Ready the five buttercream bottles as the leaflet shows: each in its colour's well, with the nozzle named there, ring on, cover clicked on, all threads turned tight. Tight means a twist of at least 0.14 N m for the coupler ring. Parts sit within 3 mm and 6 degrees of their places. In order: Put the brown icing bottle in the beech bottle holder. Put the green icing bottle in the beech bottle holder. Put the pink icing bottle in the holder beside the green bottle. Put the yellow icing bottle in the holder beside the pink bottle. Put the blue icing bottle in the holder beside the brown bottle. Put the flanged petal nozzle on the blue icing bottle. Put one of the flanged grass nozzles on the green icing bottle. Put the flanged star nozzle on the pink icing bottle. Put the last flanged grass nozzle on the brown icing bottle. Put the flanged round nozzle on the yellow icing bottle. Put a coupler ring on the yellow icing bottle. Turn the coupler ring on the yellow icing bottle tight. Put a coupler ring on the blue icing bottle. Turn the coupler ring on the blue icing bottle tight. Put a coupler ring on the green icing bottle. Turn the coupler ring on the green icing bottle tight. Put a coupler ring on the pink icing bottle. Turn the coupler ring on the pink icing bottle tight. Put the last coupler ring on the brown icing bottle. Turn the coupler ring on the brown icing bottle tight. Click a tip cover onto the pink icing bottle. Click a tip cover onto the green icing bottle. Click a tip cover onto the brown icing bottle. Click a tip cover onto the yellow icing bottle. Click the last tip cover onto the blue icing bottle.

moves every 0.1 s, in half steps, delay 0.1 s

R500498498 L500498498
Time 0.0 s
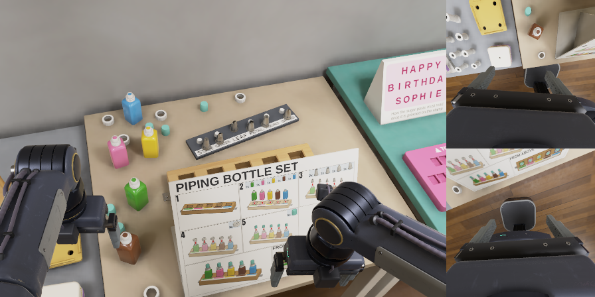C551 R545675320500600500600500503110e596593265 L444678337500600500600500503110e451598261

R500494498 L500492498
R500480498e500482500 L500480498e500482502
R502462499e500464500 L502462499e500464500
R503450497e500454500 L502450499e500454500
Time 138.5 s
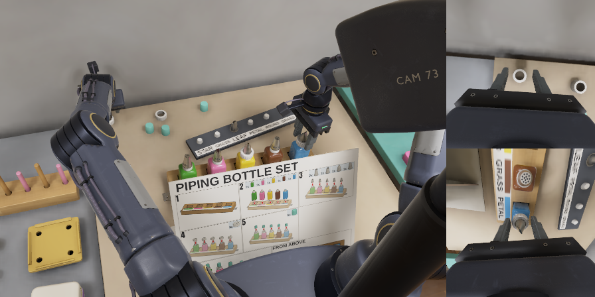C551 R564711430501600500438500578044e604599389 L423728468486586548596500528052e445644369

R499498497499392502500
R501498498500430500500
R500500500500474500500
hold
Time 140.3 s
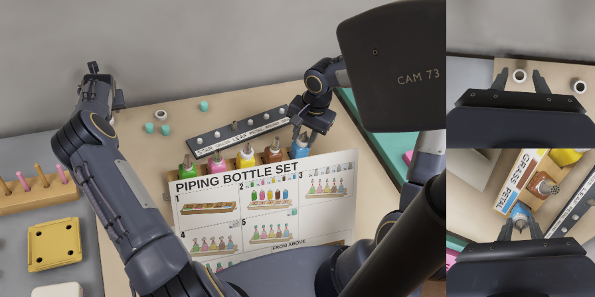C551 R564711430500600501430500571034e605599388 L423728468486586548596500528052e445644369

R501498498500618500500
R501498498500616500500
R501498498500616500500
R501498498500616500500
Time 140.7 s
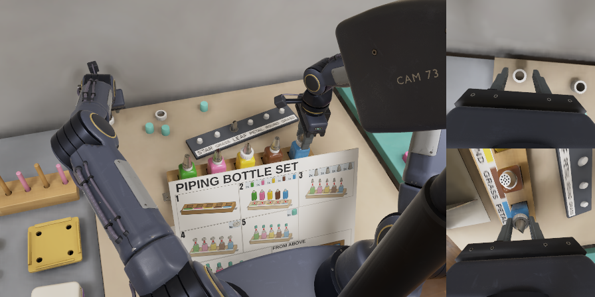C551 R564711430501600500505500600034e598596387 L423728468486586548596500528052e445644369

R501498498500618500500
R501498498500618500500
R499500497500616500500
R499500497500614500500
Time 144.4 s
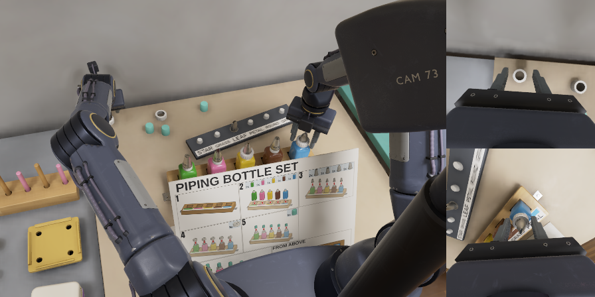C551 R564711430500600499599500485044e583593383 L423728468486586548596500528052e445644369

R502498496500384500500
R502500496500384500500
R501500498500382500500
R501498498500384500500
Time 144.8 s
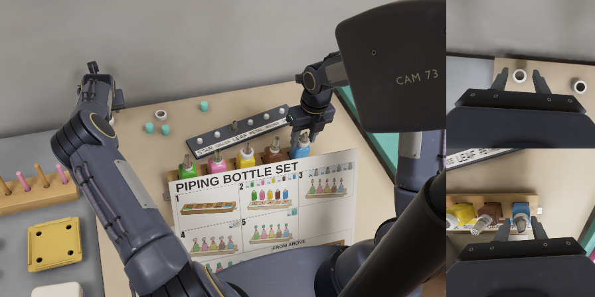C551 R564712430501600499584500554044e591594385 L423728468486586548596500528052e445644369

R501498498500384500500
R501500498500384500500
R501500498500382500500
R501500498500382500500
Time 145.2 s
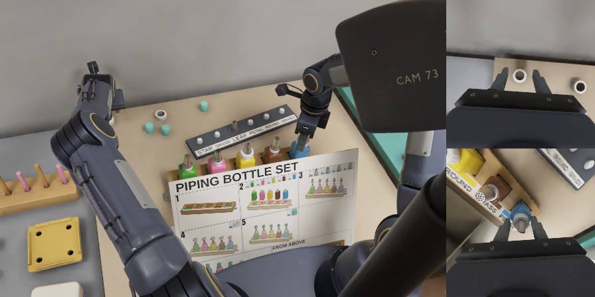C551 R564711430501600500517500599044e598596387 L423728468486586548596500528052e445644369

R501498498500384500500
R501498498500386500500
R501498498499384502500
R501500498500382500500
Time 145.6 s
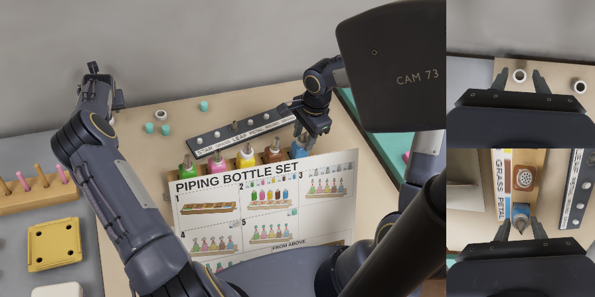C551 R564711430501600500438500578044e605599389 L423728468486586548596500528052e445644369

R500500500500392500500
R499498497500430500500
R501498498
hold
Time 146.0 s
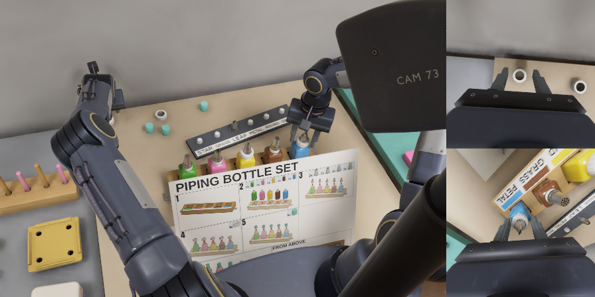C551 R564711430501600500404500527044e609602390 L423728468486586548596500528052e445644369

R501498498500500500460
R501498498500500500460
R498498499502500501460
R501500498502500501464
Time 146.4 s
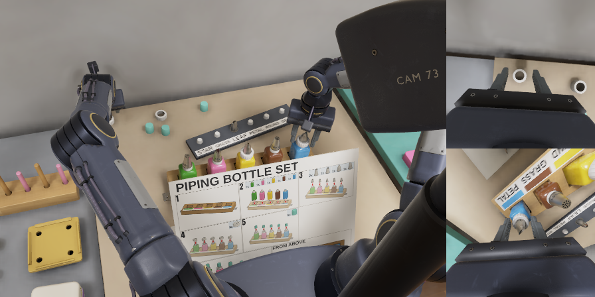C551 R564711430500600500404500527034e609602390 L423728468486586548596500528052e445644369

hold
hold
hold
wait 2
R498500499500544500500
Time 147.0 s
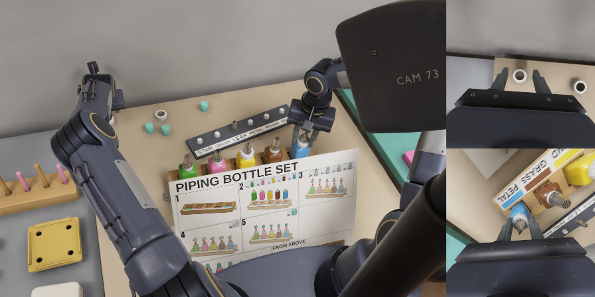C551 R564711430500600501404500529034e609602390 L423728468486586548596500528052e445644369

R498500499500586500500
R498500499500608500500
R501500498500610500500
R501500498500608500500
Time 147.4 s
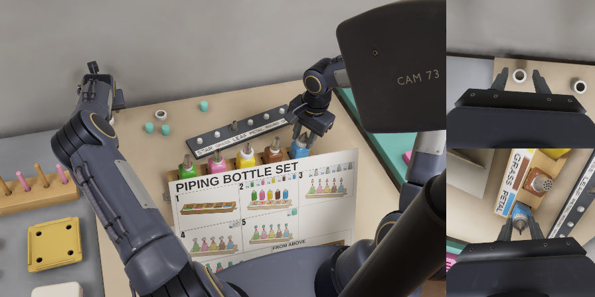C551 R564711430501600500442500581034e603599389 L423728468486586548596500528052e445644369

R501500498500608500500
R500500500500606500500
R500500500500608500500
R501500498501608498500
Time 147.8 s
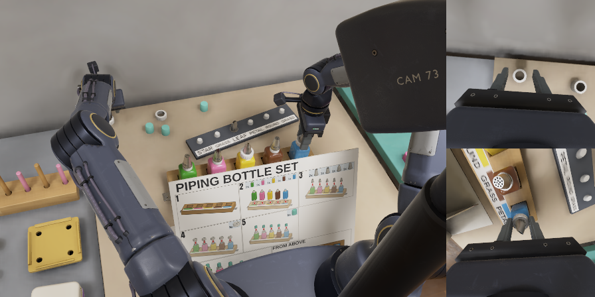C551 R564712430500600499525501597034e597596387 L423728468486586548596500528052e445644369

R501500498501608498500
R501500498500608500500
R501500498500608500500
R501500498500610500500
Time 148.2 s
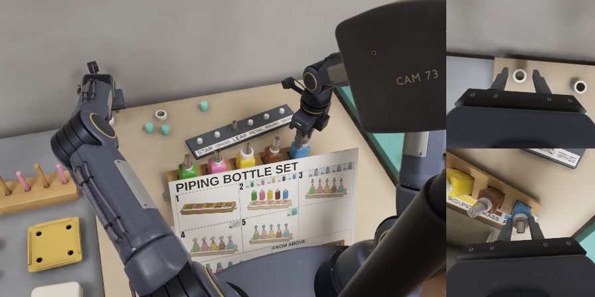C551 R564712430500600499580500560034e590594385 L423728468486586548596500528052e445644369

R501500498500606500500
R501500498500606500500
R501500498500608500500
R501500498500608500500
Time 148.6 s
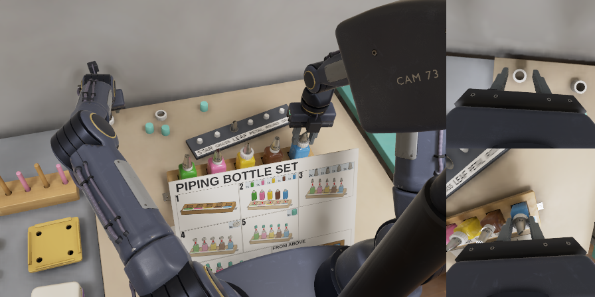C551 R564712430500600499599500487034e583593384 L423728468486586548596500528052e445644369

R501500498500608500500
R501500498500608500500
R501500498500608500500
R501500498500606500500
